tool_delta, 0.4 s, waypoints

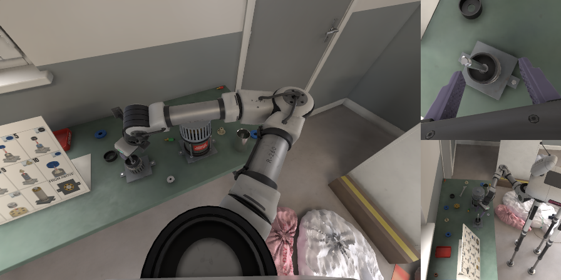R -278 458 335, -47 85 25, 46 0 89, 68. Base. Camera 597, 0 77 63, 100 0 0

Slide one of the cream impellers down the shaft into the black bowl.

R519630423481501530500 B500500500
